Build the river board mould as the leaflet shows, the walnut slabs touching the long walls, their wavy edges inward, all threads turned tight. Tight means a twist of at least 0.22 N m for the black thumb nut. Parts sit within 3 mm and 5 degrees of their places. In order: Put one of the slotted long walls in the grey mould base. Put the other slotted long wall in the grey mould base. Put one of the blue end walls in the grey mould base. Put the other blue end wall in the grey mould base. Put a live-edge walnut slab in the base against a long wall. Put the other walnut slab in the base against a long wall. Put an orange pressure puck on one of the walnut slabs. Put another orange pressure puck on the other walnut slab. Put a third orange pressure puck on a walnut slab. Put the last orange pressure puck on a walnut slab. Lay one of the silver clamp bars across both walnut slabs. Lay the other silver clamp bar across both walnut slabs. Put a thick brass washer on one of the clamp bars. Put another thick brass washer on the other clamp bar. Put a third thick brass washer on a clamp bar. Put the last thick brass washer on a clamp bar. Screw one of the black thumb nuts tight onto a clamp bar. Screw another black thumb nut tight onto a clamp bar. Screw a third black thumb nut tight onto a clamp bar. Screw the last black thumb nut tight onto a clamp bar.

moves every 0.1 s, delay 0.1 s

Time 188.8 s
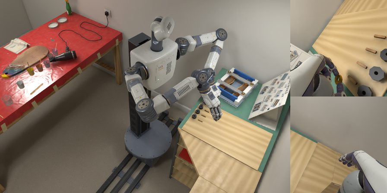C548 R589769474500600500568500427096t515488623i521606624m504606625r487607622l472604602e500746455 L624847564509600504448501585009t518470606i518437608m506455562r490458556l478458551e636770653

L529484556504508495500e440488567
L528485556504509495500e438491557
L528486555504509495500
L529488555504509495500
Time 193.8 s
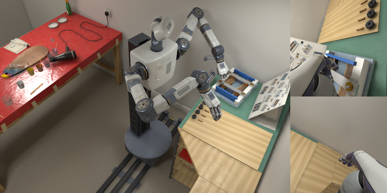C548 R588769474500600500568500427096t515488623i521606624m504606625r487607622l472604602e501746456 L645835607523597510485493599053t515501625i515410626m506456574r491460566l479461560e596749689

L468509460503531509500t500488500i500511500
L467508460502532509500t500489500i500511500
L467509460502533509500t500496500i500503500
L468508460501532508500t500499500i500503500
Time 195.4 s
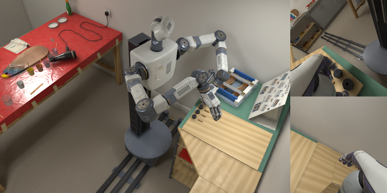C548 R589769474500600500568500427096t515488623i521606624m504606625r487607622l472604602e501746456 L611847565500600500585500553028t515483625i515424626m506456574r491460566l479461560e635774653

L500525501
L501522500
L500515500
hold
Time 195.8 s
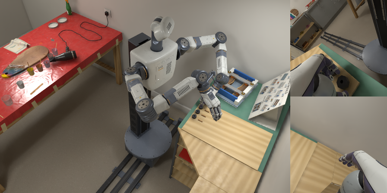C548 R589769474500600500568500427096t515488623i521606624m504606625r487607622l472604602e501746456 L611855566499600500585501553028t515483625i515424626m506456574r491460566l479461560e636777651

hold
hold
hold
Lt500495500i500505500
hold
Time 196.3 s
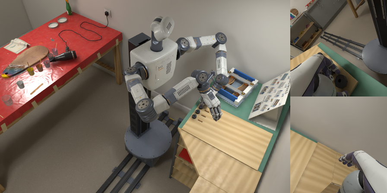C548 R588769474500600500568500427096t515488623i521606624m504606625r487607622l472604602e501746456 L611857566500600500585500553028t515483625i515424626m506456574r491460566l479461560e636777650

Lt500495500i500505500
Lt500495500i500505500
Lt500495500i500505500
Lt500495500i500506500
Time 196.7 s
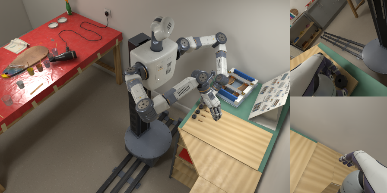C548 R588769474500600500568500427096t515488623i521606624m504606625r487607622l472604602e501746456 L611857566500600500585500553019t515477625i515430626m506456574r491460566l479461560e636777650

Lt500499499i500502499
Lt500495498i500506498m500500499r500500499l500499499
Lt500490497i501510497m500500497r500500497l500500497
Lt500489498l501500497
L500498500t501490498m500500497r499500497l501500497
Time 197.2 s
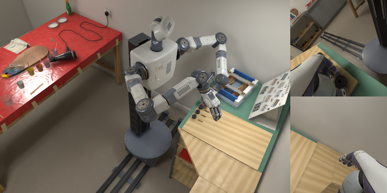C548 R588769474500600500568500427096t515488623i521606624m504606625r487607622l472604602e501746456 L611857566500600500585500553016t515475624i515433625m507456573r491460565l479461558e636777650

L501490501500499500500m500500497r499500497l501499497
L504480502500498500500m500500497r500500497
L514468505500493500500m500500497r500500497l500500498
L527461510500487500500m500500497r500499497l500500498
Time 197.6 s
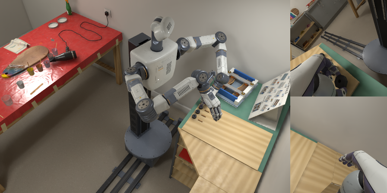C548 R589769474500600500568500427096t515488623i521606624m504606625r487607622l472604602e501746456 L612853566500600500584500554015t515475624i515433625m507456569r490460561l479460555e635775652

L542465516500481500500
L553475520501476500500m500500497r500499498l500499498
L560484523501473500500
L563489524500471500500
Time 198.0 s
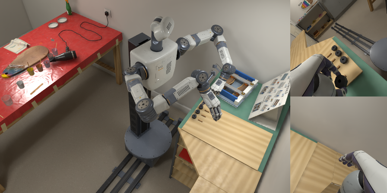C548 R588769474500600500568500427096t515488623i521606624m504606625r487607622l472604602e501746455 L627839572500600500568500574015t515475624i515433625m507456566r490459558l479460552e629768663

L563492524500471500500m500499498r500499499l500499499
L563492523500471500500
L561492523500472499500
L562492524501472499500r499499499
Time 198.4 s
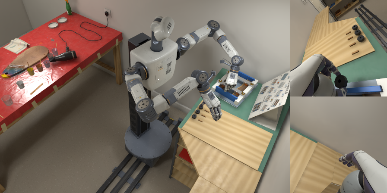C548 R588769474500600500568500427096t515488623i521606624m504606625r487607622l472604602e501746455 L653835582499600500533500595016t515475624i515433625m507455563r490458557l478459551e624763670

L562492524501471499500
L563492523500471500500
L562493523500472499500
L561494522501472499500
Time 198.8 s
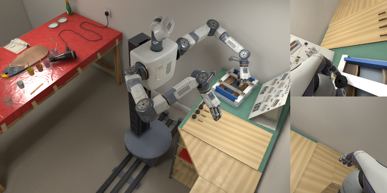C548 R588769474500600500568500427096t515488623i521606624m504606625r487607622l472604602e501746455 L679831592499600500491500600016t515475624i515433625m507455563r490457556l478459551e623763670

L558499522501473499500
L553505519500476499500
L537513514500483499500
L520517507501490499500
